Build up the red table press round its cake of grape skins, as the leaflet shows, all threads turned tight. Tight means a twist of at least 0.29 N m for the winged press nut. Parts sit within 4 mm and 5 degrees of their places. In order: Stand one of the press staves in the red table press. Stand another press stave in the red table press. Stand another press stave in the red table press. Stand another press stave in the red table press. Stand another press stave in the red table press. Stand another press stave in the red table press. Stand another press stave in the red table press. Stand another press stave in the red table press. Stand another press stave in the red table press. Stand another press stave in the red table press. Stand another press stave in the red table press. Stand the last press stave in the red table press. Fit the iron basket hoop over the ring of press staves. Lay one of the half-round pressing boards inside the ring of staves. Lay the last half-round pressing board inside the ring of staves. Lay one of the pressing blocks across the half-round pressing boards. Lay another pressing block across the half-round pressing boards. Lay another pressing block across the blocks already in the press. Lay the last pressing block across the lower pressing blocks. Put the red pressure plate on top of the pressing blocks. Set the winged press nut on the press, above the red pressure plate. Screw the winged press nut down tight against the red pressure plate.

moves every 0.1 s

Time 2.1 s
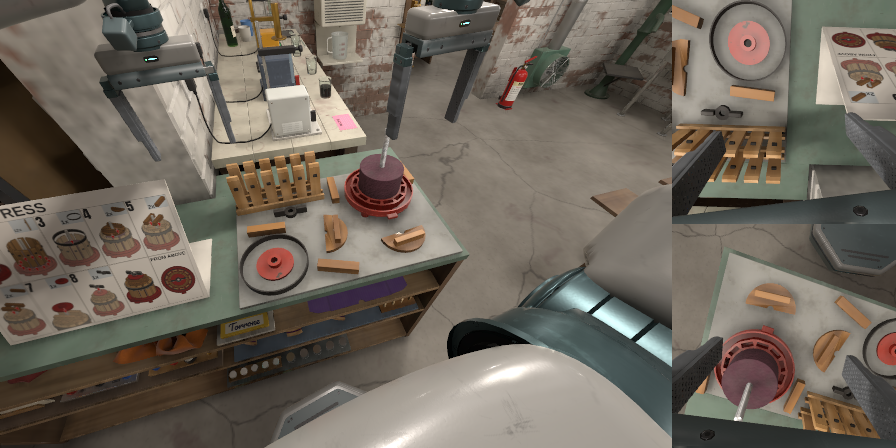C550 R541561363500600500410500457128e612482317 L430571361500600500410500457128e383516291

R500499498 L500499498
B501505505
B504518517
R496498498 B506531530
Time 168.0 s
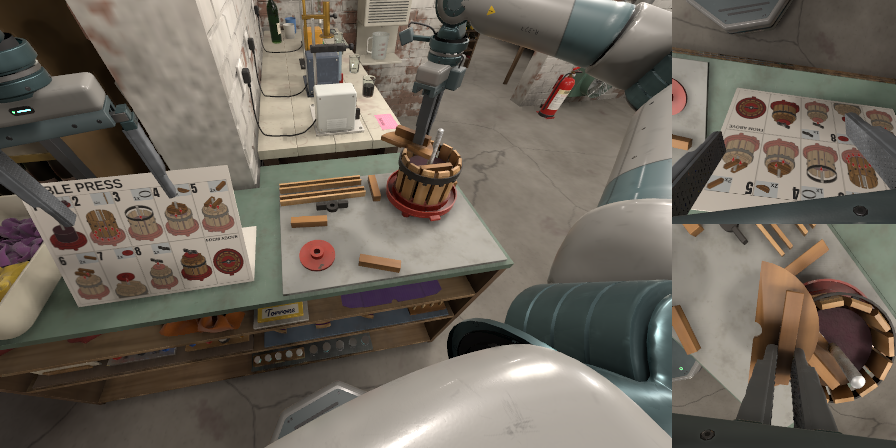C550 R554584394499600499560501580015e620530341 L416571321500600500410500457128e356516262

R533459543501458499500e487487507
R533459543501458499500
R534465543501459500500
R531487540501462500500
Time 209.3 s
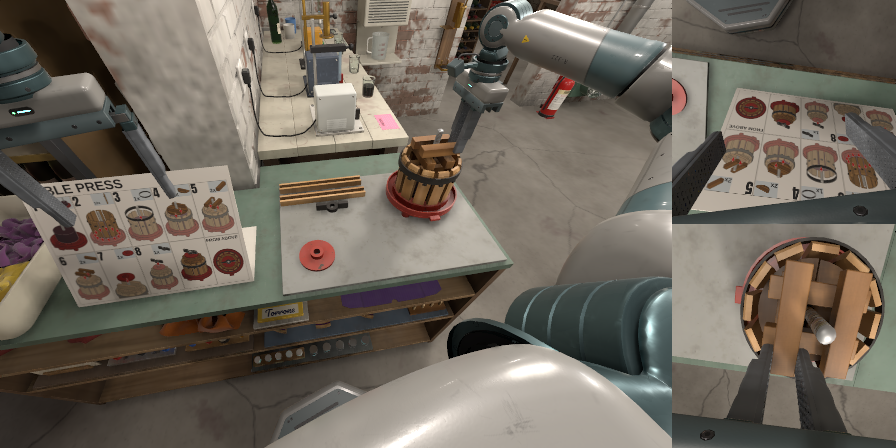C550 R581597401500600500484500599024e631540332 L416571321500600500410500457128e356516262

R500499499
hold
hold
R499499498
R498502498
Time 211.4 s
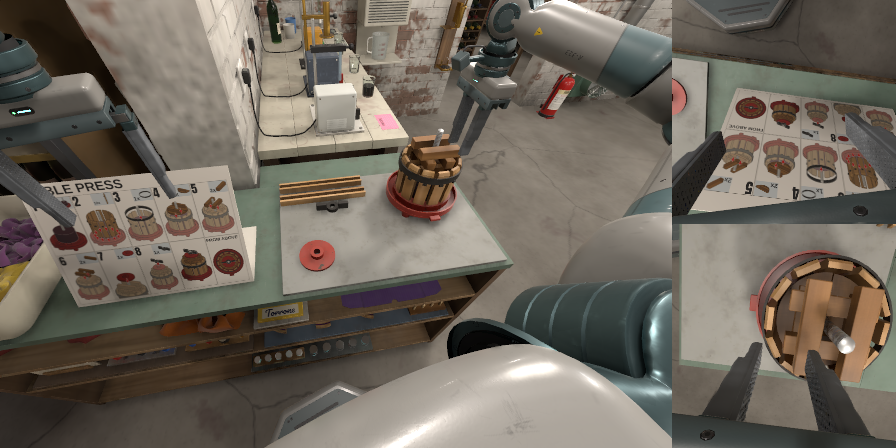C550 R578592391500600500484500599060e633540329 L416571321500600500410500457128e356516262

R484504436500501500500
R478509436
R468512440499502500500
R458513447e497495503
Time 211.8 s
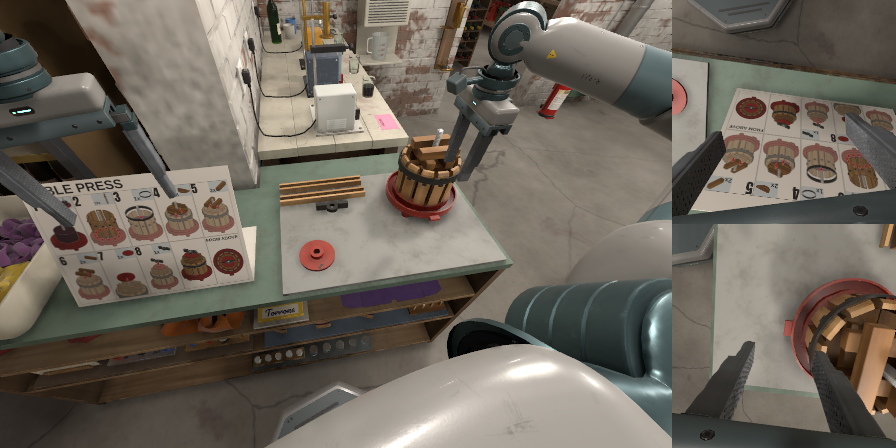C550 R570595371500600501486499599062e638544323 L416571321500600500410500457128e356516262

R450515455
R444515463499501500500
R439515470499502500500
R436515475
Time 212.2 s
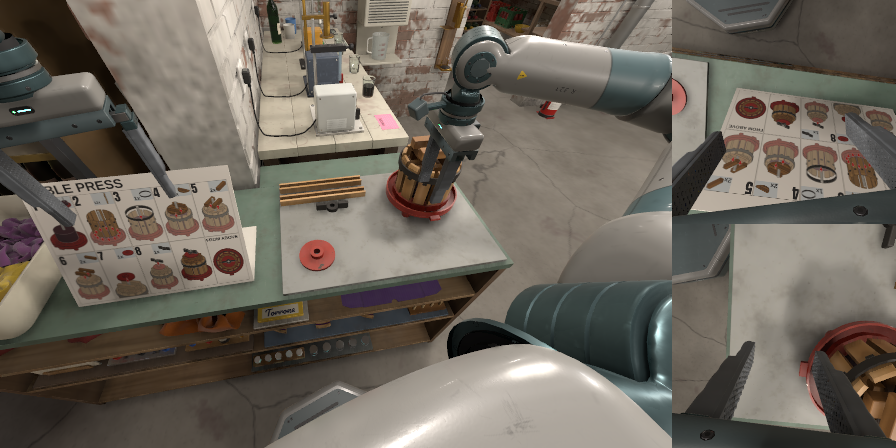C550 R552600360501600501487500599062e633539330 L416571321500600500410500457128e356516262

R434515480
R433515483499501501500e448479544
R433514485
R432514487500502501500
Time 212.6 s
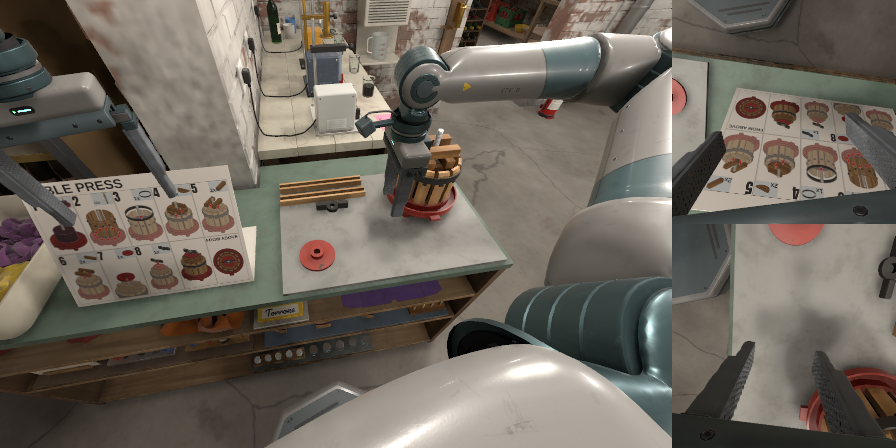C550 R530605355501600500488500599062e616532345 L416571321500600500410500457128e356516262

R432515487
R433517487
R434520487500501501500e430496532
R436524488
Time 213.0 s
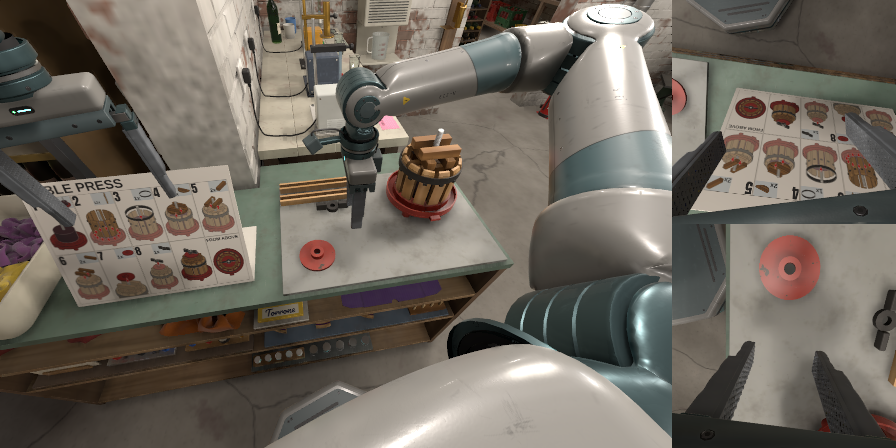C550 R508611351501600500490500600062e593529357 L416571321500600500410500457128e357516262

R440530489500501501500
R446539490500501501500
R457546492
R470551494500501501500e461530512
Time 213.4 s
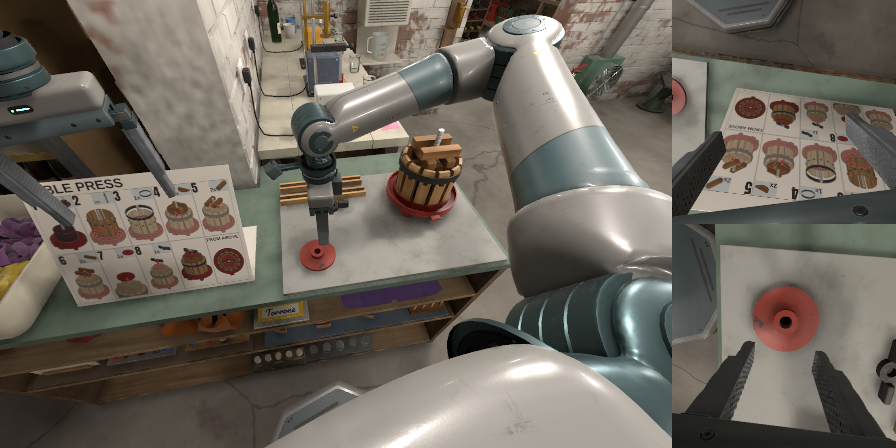C550 R491624348501600500491500600062e572534365 L416570321500600500410500457128e357516262

R482547496e475528508
R492537498e485522504
R497524498
hold
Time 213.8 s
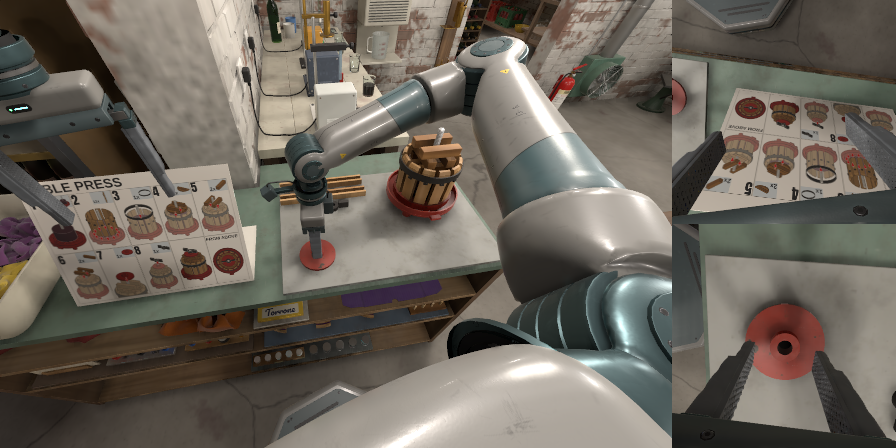C550 R487635348501600500492500600062e565541367 L416570321500600500410500457128e357515262

hold
hold
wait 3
R501503499
R501508499
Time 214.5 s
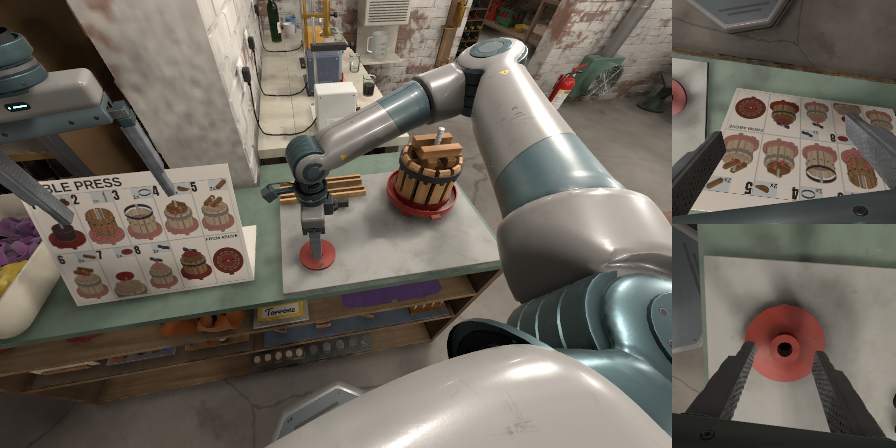C550 R487636348500600500492500600062e565541367 L416570321500600500410500457128e357515262

R501516500
R500521500
R500520500
R500516500
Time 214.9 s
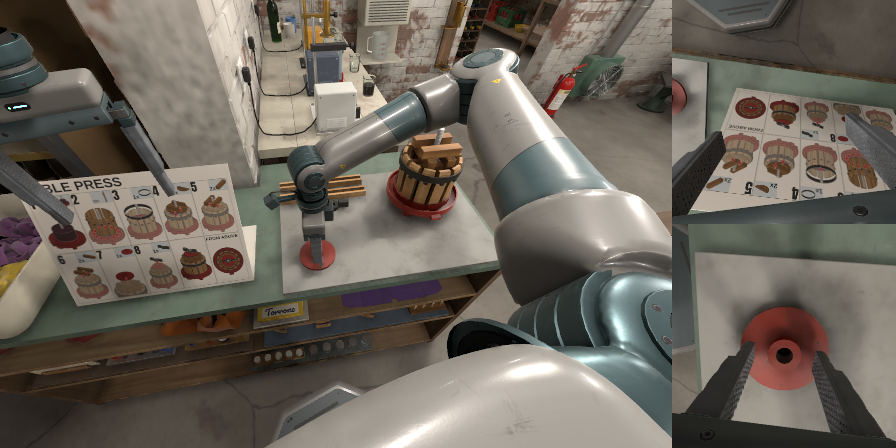C550 R487642348501600500492500600062e564545367 L416570321500600500410500457128e357515262

hold
hold
hold
R501500499500500501460
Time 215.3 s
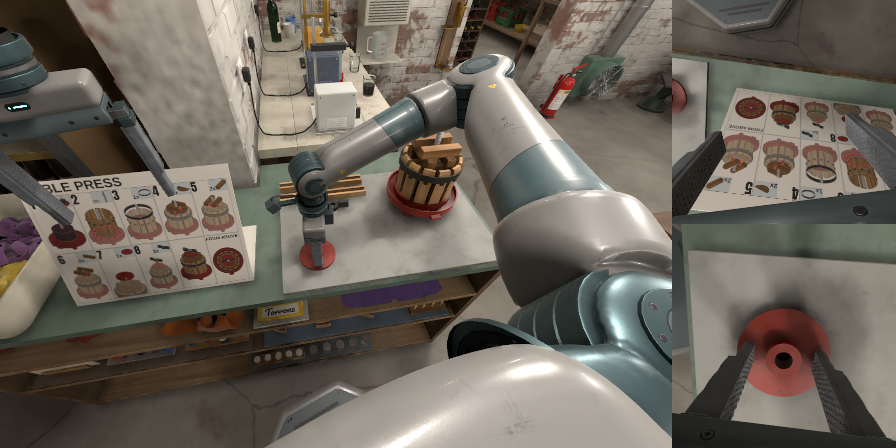C550 R487645348500600500492500600062e564547367 L416570321500600500410500457128e357515262

R501500499500500500460
R500500499500500500460
R500499499501500500465
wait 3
R500493499
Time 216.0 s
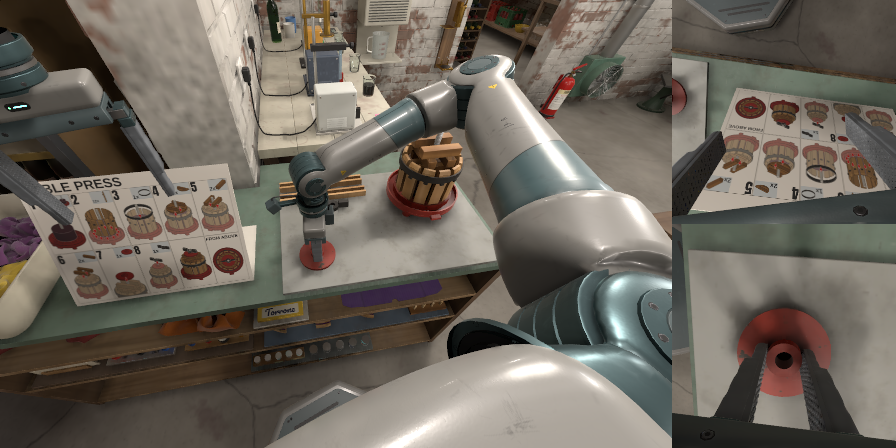C550 R487645348500600500492500600036e564547367 L416570321500600500410500457128e357515262

R500485499
R502468500500501500500e504480498
R504454502500502500500e511471497
R510441507500504500500e519465494
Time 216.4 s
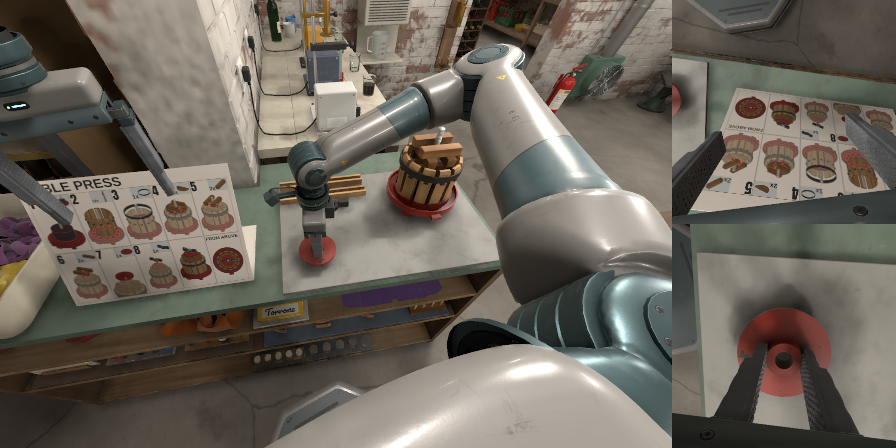C550 R488637348500600500493500600036e566542367 L416569320500600500410500457128e357515261

R517437511500507500500e527464491
R526439517500510500500e537468488
R533444522500513500500e543472485
R540450526500516500500
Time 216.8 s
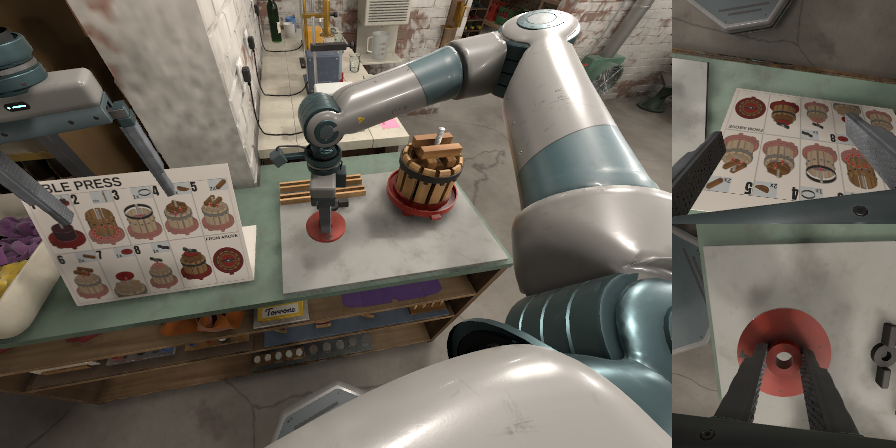C550 R495617353500600500503500600036e578531363 L416570321500600500410500457128e357515262

R543455530500518500500
R547460532500519500500
R549465533500520500500
R551467534500520499500e544496479
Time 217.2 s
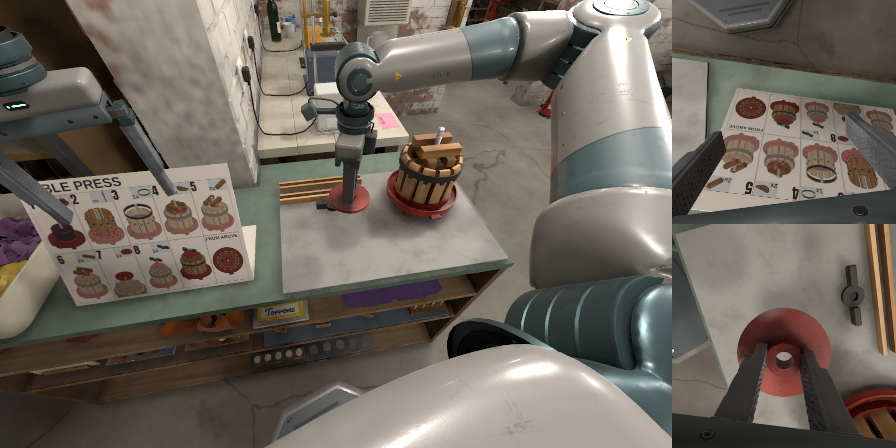C550 R510604364499600499524501597036e595527356 L416569321500600500410500457128e357515262

R551468535501520499500e539496479
R551468535501521499500e535498480
R550469535501521500500e532498480
R550468535500521500500
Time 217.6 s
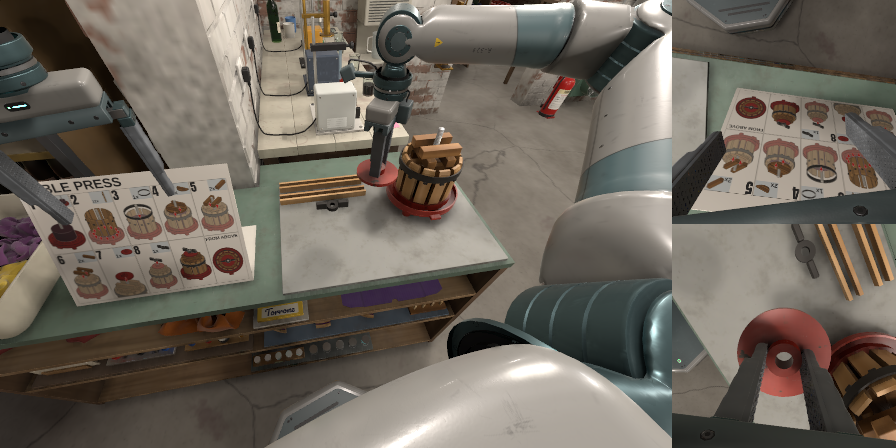C550 R527594376500600500547500588036e608526348 L416570321500600500410500457128e357515262

R550468535500521500500
R551468535500521499500
R550468534501521499500
R551470535501521499500
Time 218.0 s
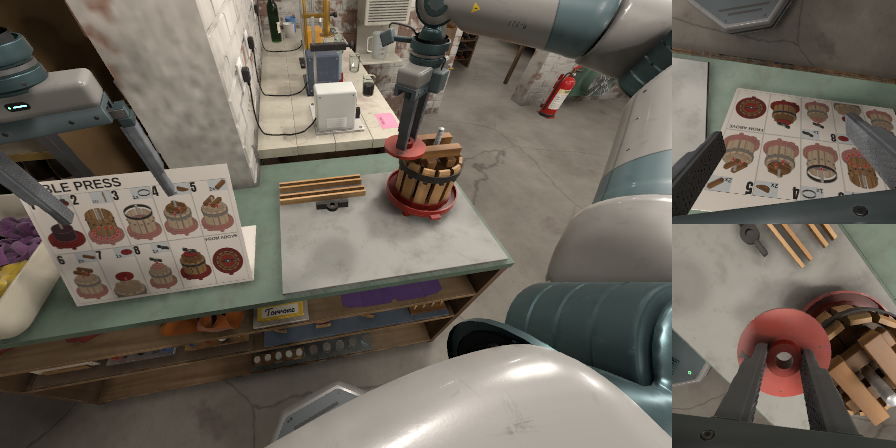C550 R545584388499600499567501574036e616527343 L416570321500600500410500457128e356515262

R550471535501521499500e508495492
R549475533501520499500
R545480531501519499500
R539491527501516499500
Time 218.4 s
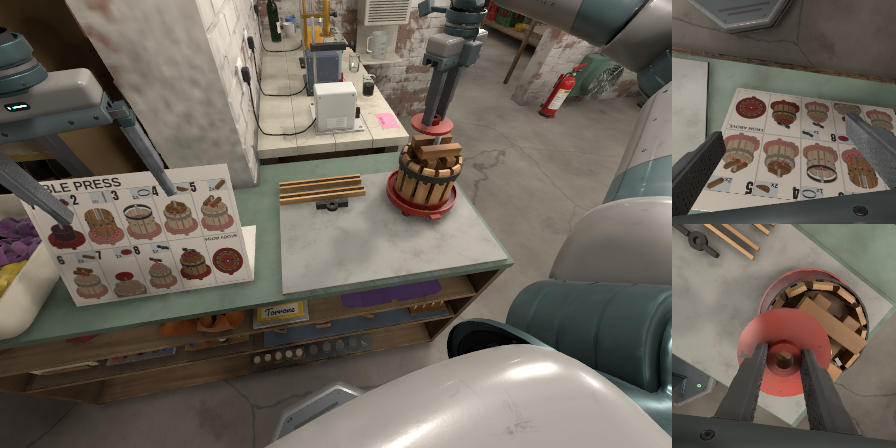C550 R561576400500600499582501557036e619526340 L416570321500600500410500457128e356515262

R532502522501513499500
R521510514501509499500
R510513507
R503509502
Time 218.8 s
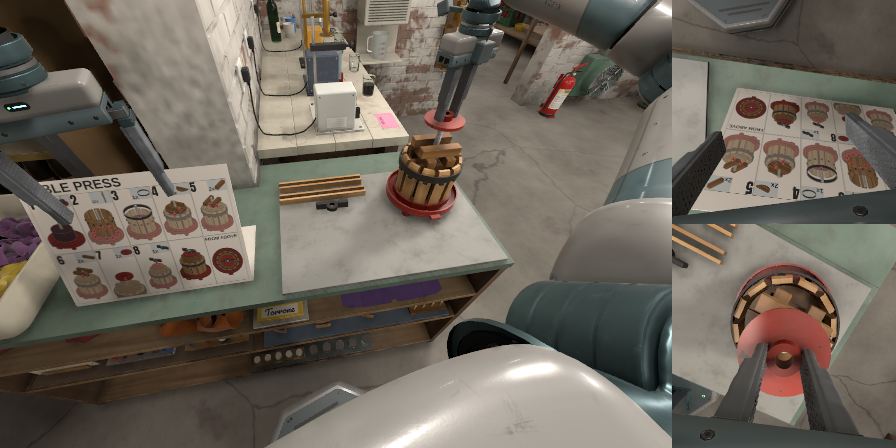C550 R570579406500600500589500546036e621528339 L416570321500600500410500457128e356515261

R500504499500500500500
hold
hold
hold
hold
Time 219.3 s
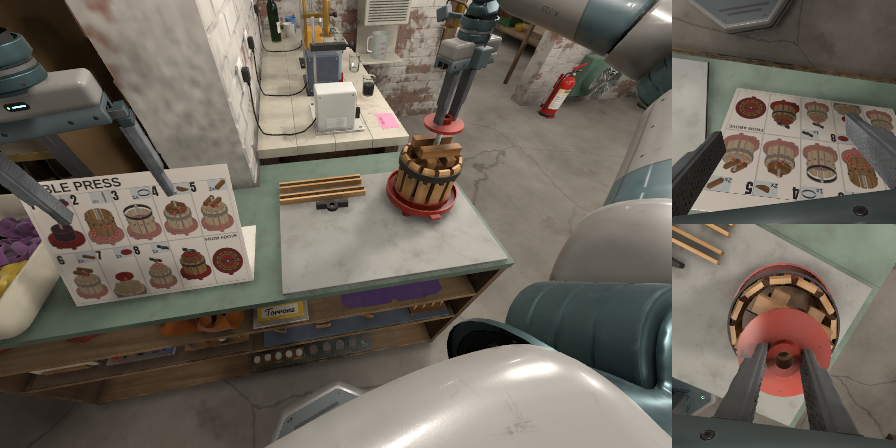C550 R570580406500600500589500546036e621529339 L416570321500600500410500457128e356515261

hold
R499496498
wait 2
R498498498
R498500498
R498502497
R499504497
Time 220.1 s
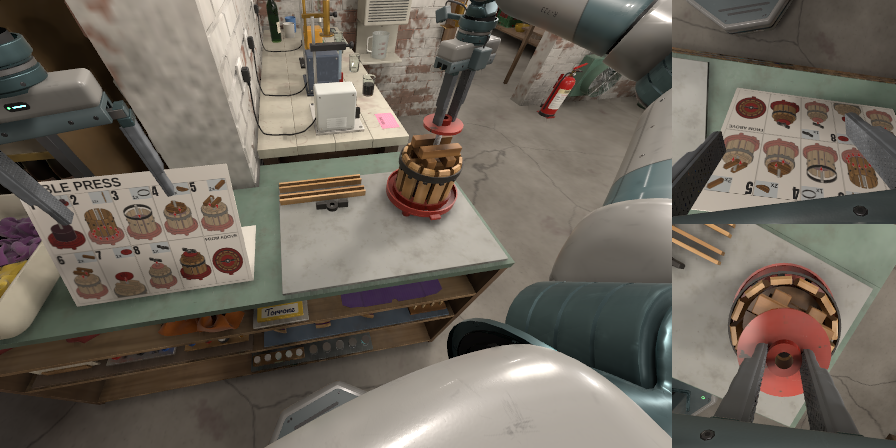C550 R570581406500600500589500546036e621529339 L416570321500600500410500457128e356515261

R499504498
R499504498
R499504498
R500505498
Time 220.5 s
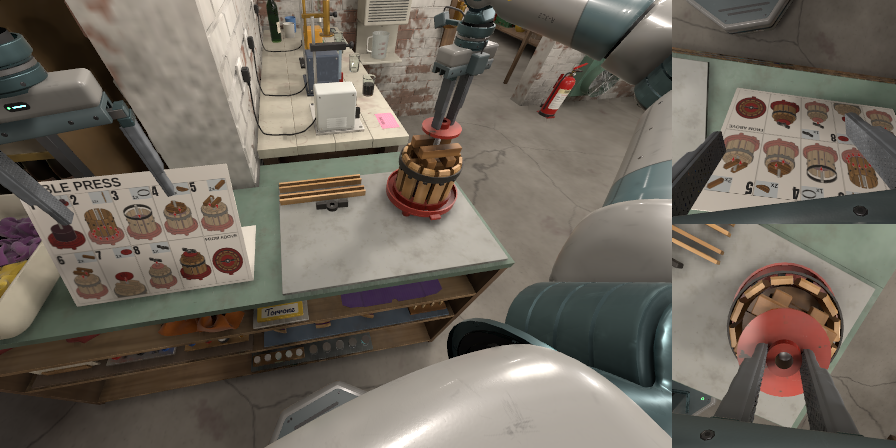C550 R569584406500600500589500546036e621530339 L416570321500600500410500457128e356515261

R500505498
R500504498
R499504498
R499504499
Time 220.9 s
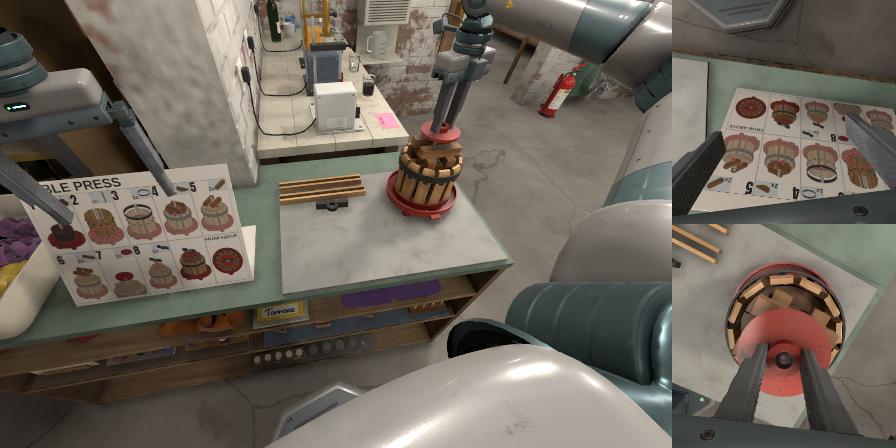C550 R569586405500600500589500546036e622531339 L416570321500600500410500457128e356515261

R499504499
R500504499
R500504498
R500504498
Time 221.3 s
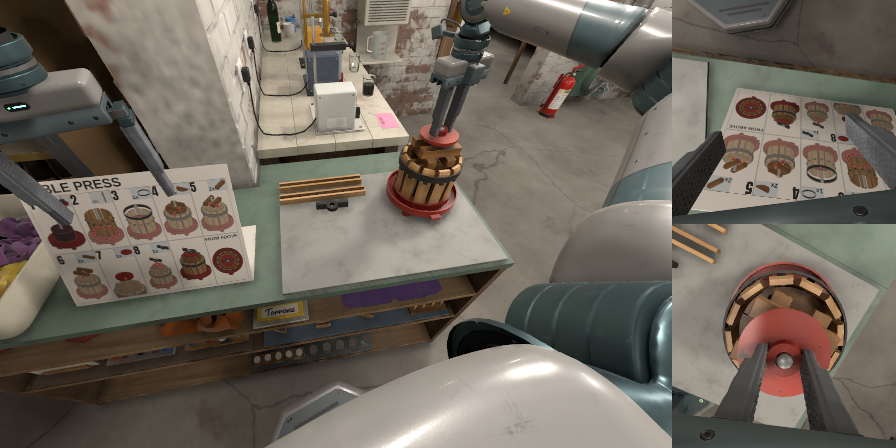C550 R570589406500600500589500546036e622532339 L416570321500600500410500457128e356515261

R499504498
R499504498
R499504498e498500502
R499504498e498500502
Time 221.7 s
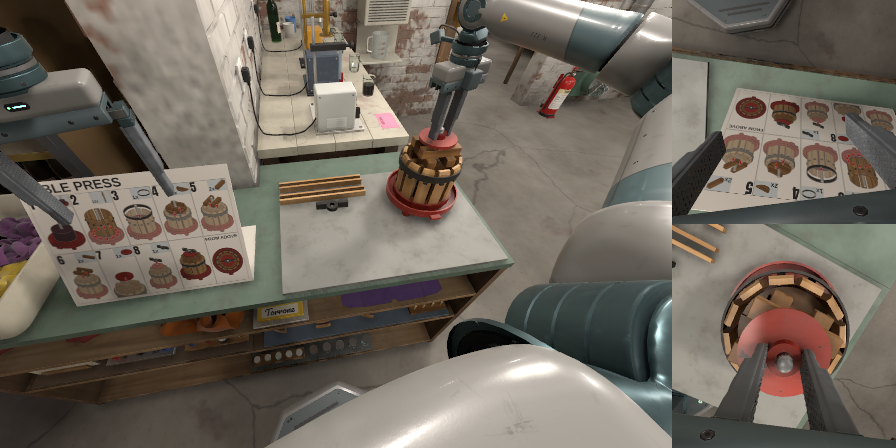C550 R569591406500600500589500546036e622533339 L416570321500600500410500457128e356515261

R499502498e498497501
hold
hold
hold
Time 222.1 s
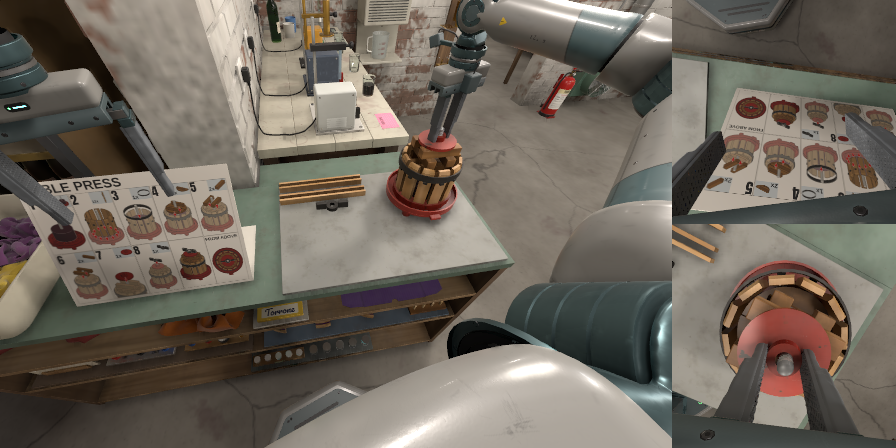C550 R569592405500600500589500546036e622532339 L416570321500600500410500457128e356515261

hold
R500499499500500500512
hold
hold
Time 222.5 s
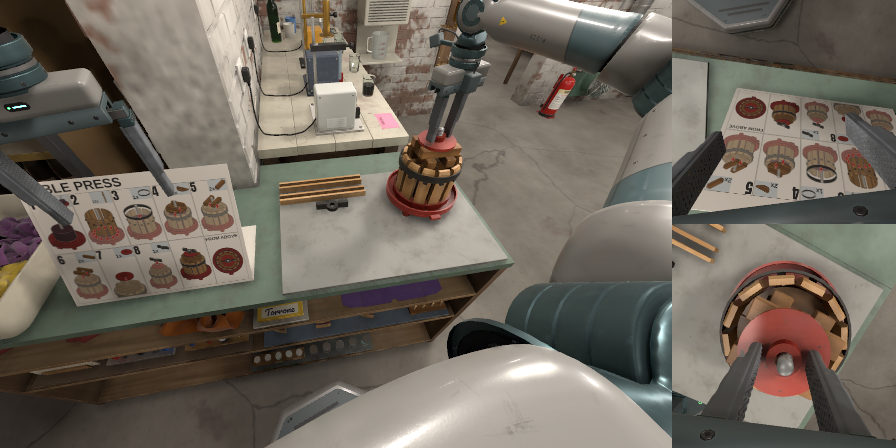C550 R570592406500600500589500546048e622532339 L416570321500600500410500457128e356515262

hold
R500493498
R499481498
R497466498500498500500
R494454497500494500500
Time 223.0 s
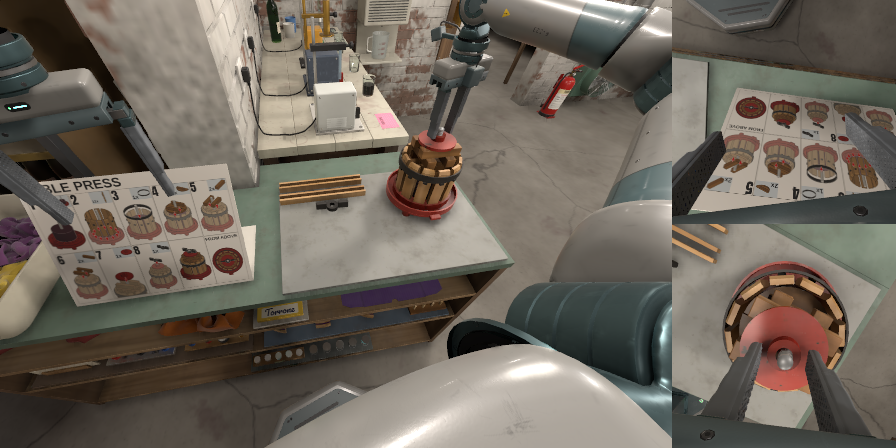C550 R569588406500600500588500547048e622531339 L416570321500600500410500457128e356515262

R485458496500485500540
R472478494500470500540
R461502492500458500540
R456522491500451500537e481500515
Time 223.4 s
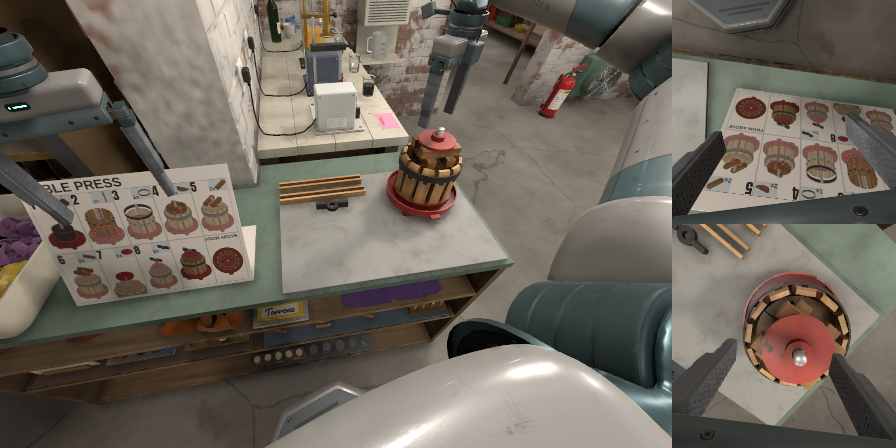C550 R562579405500600500572500570099e618527342 L416570321500600500410500457128e356515262

R454533490500449500500e480503516
R453537490500448500500e479506517
R452538490500448500500e477508518
R452539490500448501500e475510519
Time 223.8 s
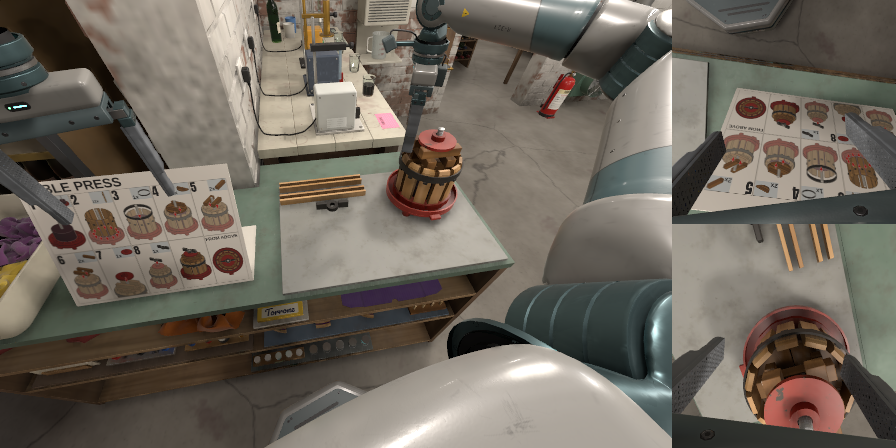C550 R546591402501600500519500598124e611529347 L416570321500600500410500457128e356515262

R452539490500448501500e474512519
R453539490500448501500e471513520
R453538490500448501500e468511520
R453539490500448501500
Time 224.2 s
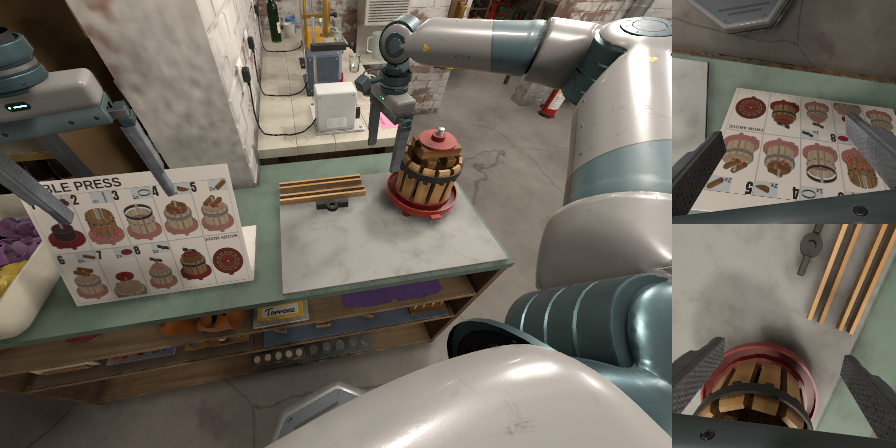C550 R530605399500600500459501591124e602532354 L416570321500600500410500457128e357515262

R453539490500448501500
R452539490500448501500
R452539491501448500500
R453539491501448500500
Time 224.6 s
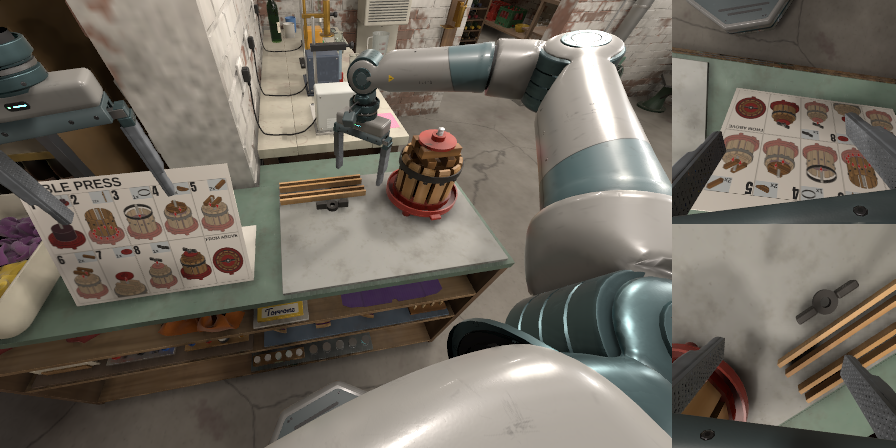C550 R515618396500600500414501552124e590538360 L416570321500600500410500457128e357515262

R455538491500450501500e460517515
R459536491500454501500
R467531493500463501500
R477524495501475500500
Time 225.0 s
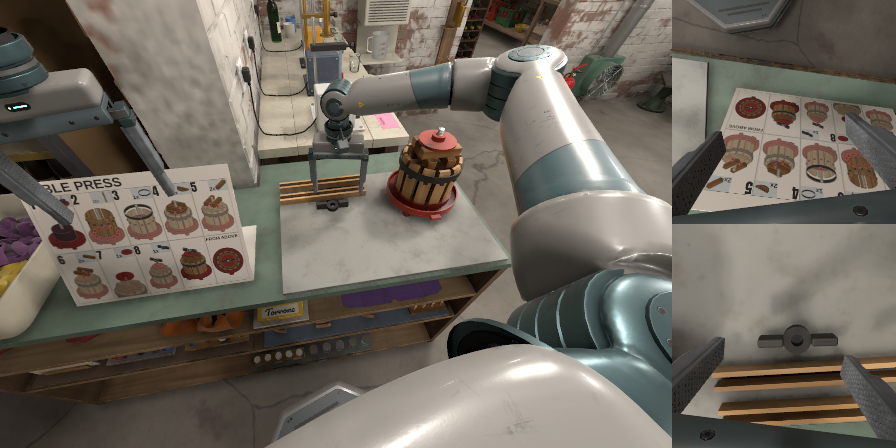C550 R501631394500600500400500500124e578543364 L416570321500600500410500457128e357515262

R487517496500486500500
hold
hold
hold
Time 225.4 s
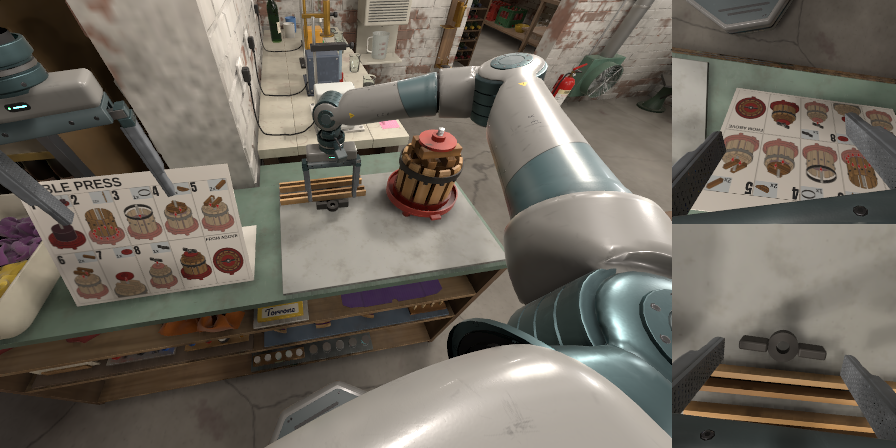C550 R497635393500600499401500487124e575546365 L416570321500600500410500457128e357515262

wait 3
R501499500
hold
R501499500
hold
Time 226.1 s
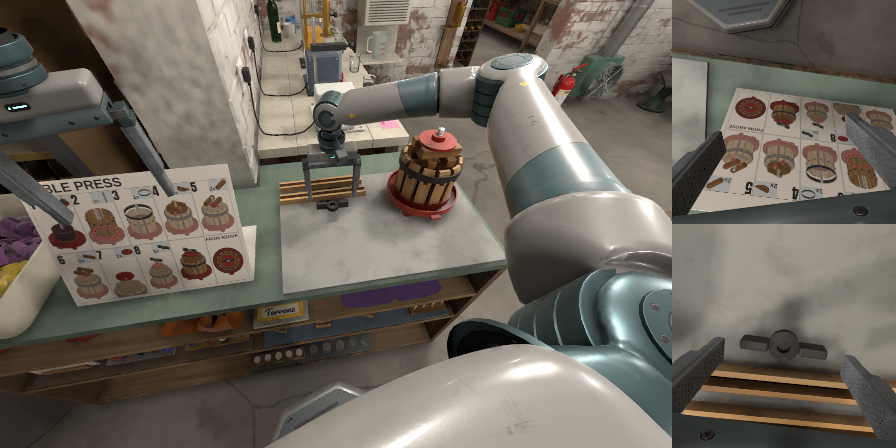C550 R497635394500600499401500488124e575546365 L416570321500600500410500457128e357515262

hold
R501503499
R501508499
R501516499
R500521499501499500500
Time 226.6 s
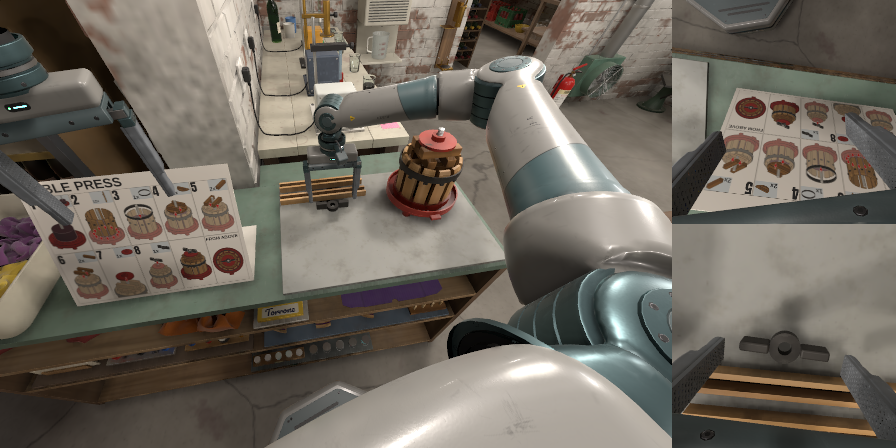C550 R498638394500600500401500488124e575547366 L416570321500600500410500457128e357515262

R500520499
R500516499
hold
R500504499
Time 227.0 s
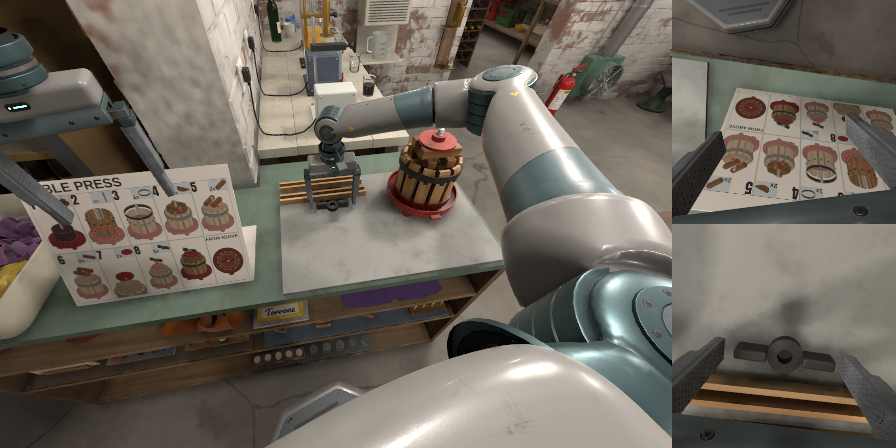C550 R498644394500600500401500487124e574550366 L416570321500600500410500457128e357515262

hold
R500499499500500500460
R500499499500500500460
R500499499500500500460
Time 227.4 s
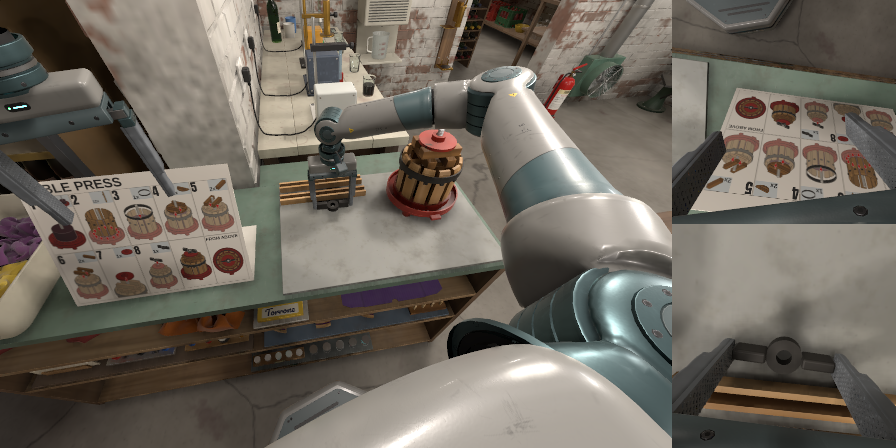C550 R498644394500600500401500487104e574551366 L416570321500600500410500457128e357515262

R500499499500500500490
R500499499500500500490
R500499499500500500490
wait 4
R500492499
R500483499
R500466499
R501451499e505476498
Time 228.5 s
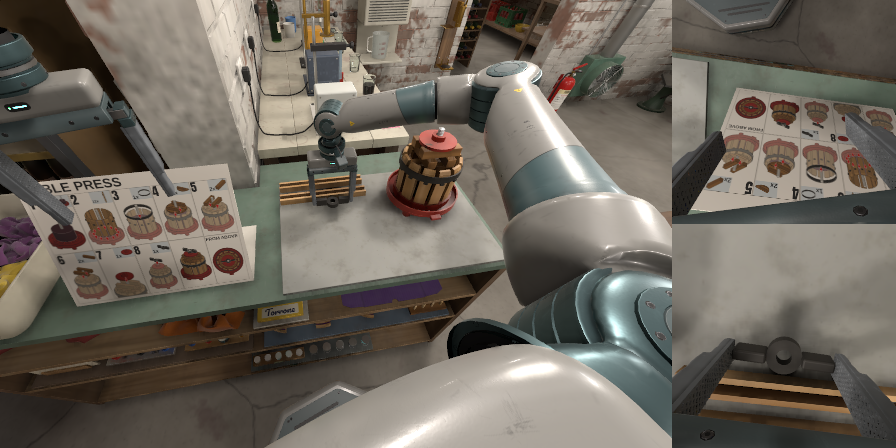C550 R498638393500600500401500487104e575549365 L416570320500600500410500457128e357515261

R504437500e506469497
R508431500e510467495
R515430501e515469493
R523432502e519470491
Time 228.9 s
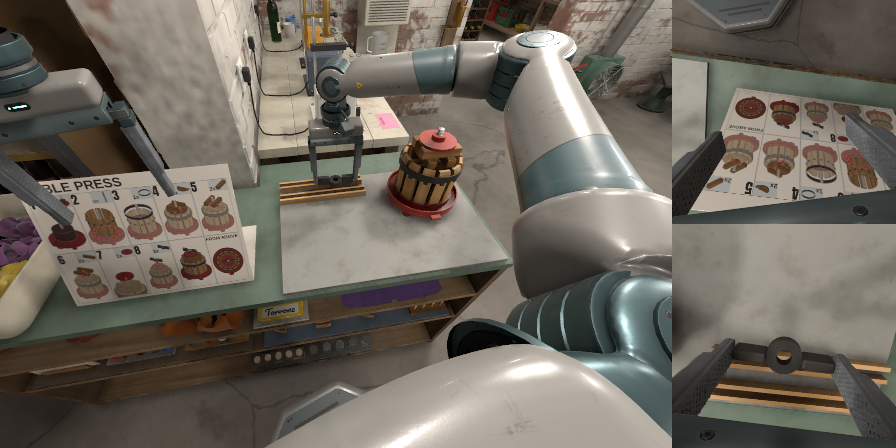C550 R501616394500600500401500487104e579538364 L416570320500600500410500457128e357515262

R532436504e526473488
R539440505e530477486
R547446507e534482484
R553452508e536487483
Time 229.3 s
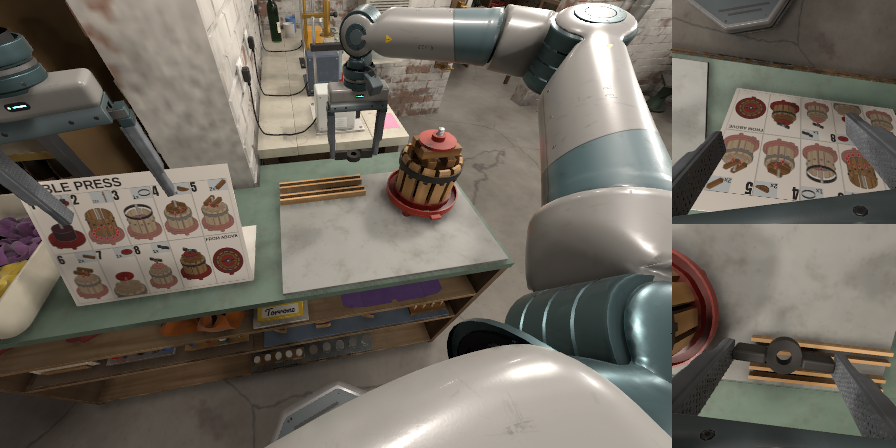C550 R514597396500600500401500487104e589529359 L416570321500600500410500457128e357515262

R558459509e537491482
R561464510e537495481
R563467510e536497480
R564468510500500500500e534499480
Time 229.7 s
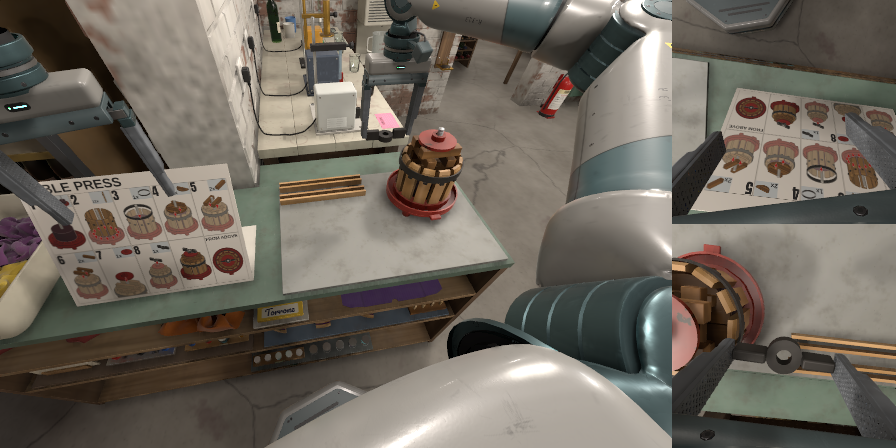C550 R535585400500600500401500487104e603527352 L416570321500600500410500457128e357515262

R565470509e532499480
R564472509
R562476509
R558481509
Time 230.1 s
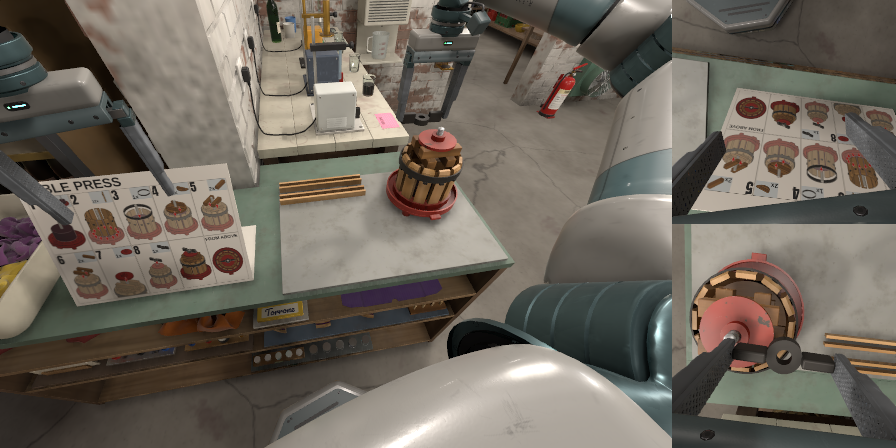C550 R556576404499600500401499487104e614527345 L416569321500600500410500457128e356515262

R551492507
R542502506
R527510503
R514514501
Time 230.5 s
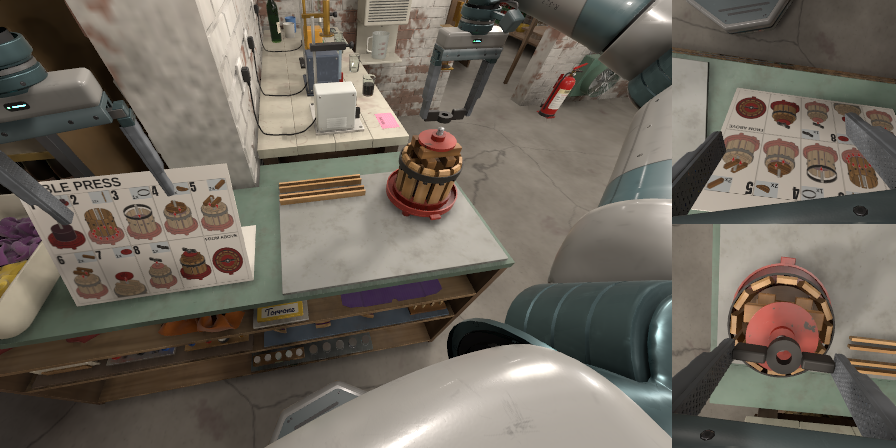C550 R569577406499600500401499487104e620530341 L416569321500600500410500457128e356515262

R504511499
hold
hold
hold
hold
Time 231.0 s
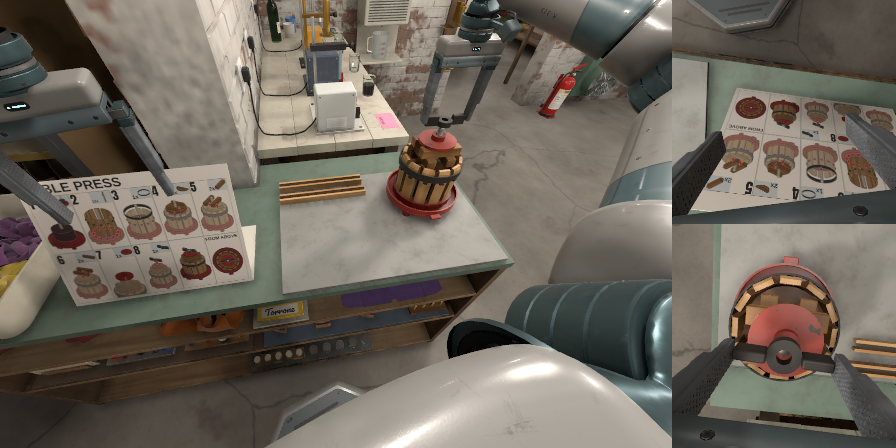C550 R570580406500600500401500487104e621532340 L416569321500600500410500457128e356515262

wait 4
R499498498
R498500497
R498503497
R498505498
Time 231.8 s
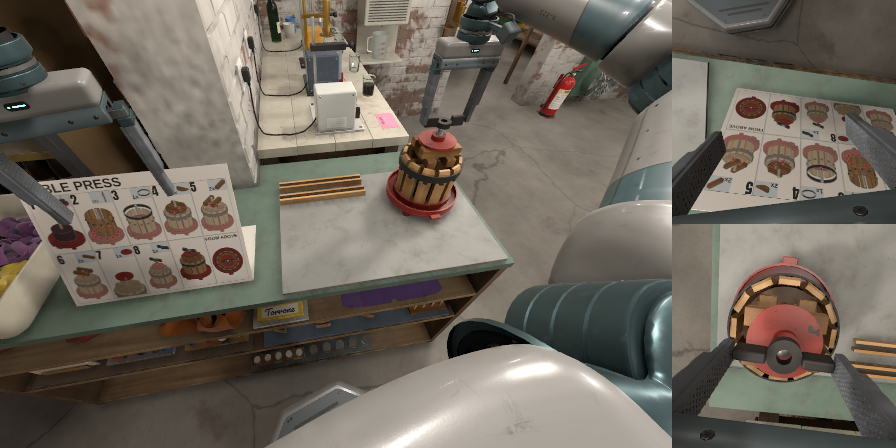C550 R570581406500600500401500487104e621532340 L416569321500600500410500457128e356515262

R499505498
R499505498
R500504498
hold
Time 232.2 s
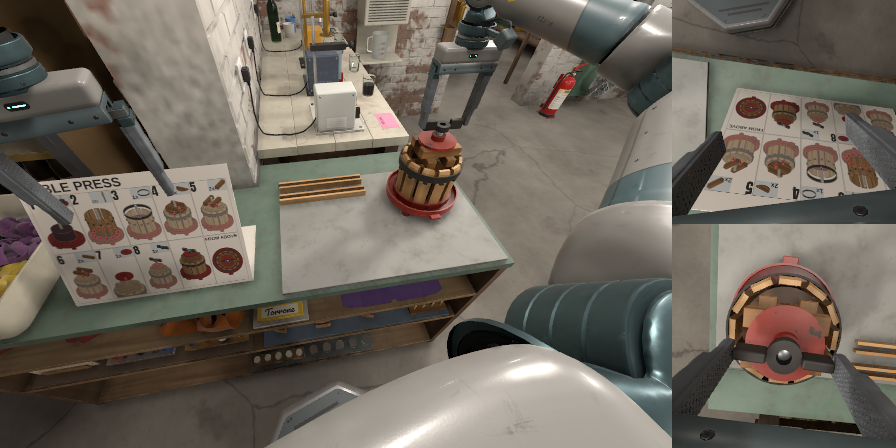C550 R570583406500600500401500487104e621533340 L416569321500600500410500457128e356515261

R499497498
hold
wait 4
R499497498500501500500
R499498498500514500500
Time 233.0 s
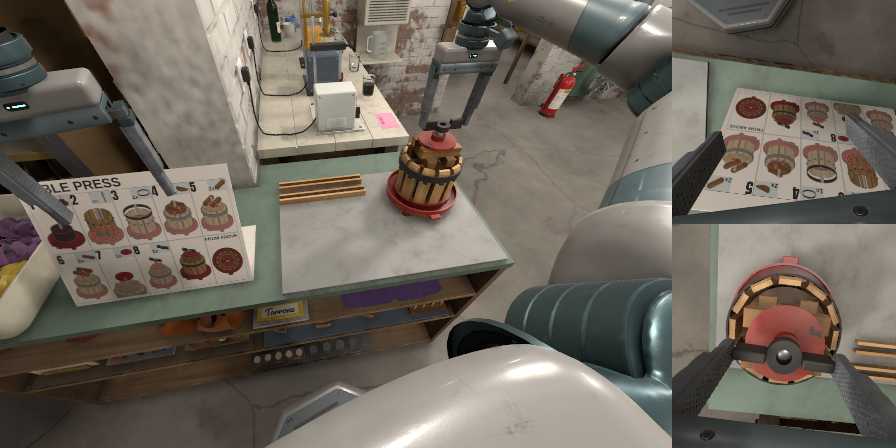C550 R570583406500600500401500488104e621533340 L416569321500600500410500457128e356515261

R499499498500529500500
R499500498500541500500
R499501498500547500500
R499501498500549500500
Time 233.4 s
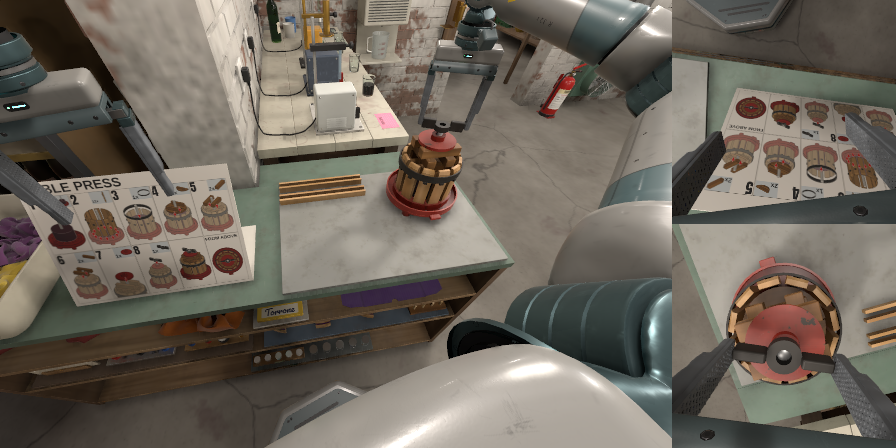C550 R570583406500600500406500533104e621533340 L416569321500600500410500457128e356515262

R499500498500549500500
R499500498500549500500
R499500498500549500500
R499499498500549500500
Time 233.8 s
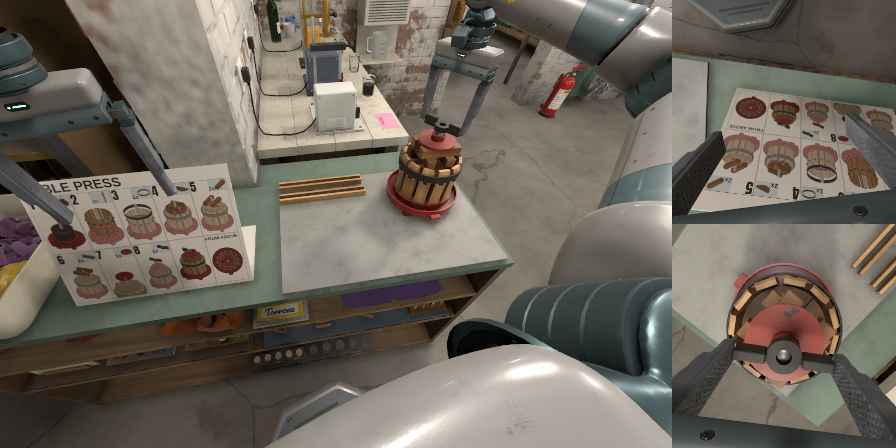C550 R570583406500600500439500579104e621533340 L416570321500600500410500457128e356515262

R499499498500549500500
R499499498500549500500
R499499498500548500500
R499499498500548500500
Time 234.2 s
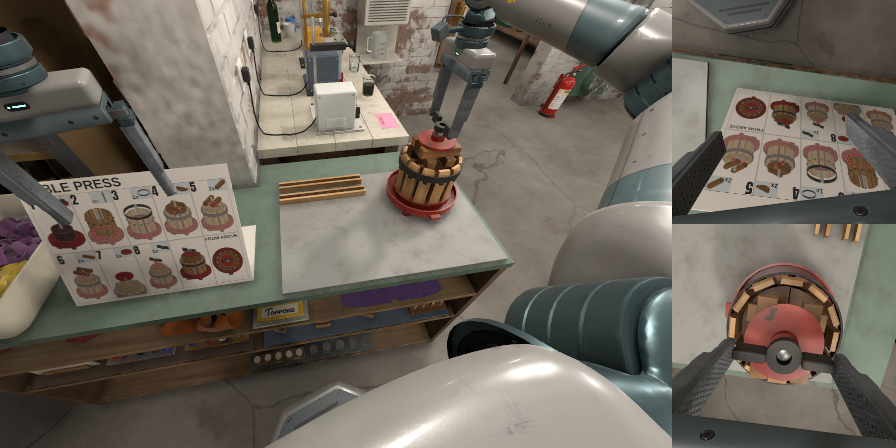C550 R570583406500600500491500600104e621534340 L416569321500600500410500457128e356515262

R499499498500549500500
R499499498500549500500
R499499498500549500500
R499499498500548500500
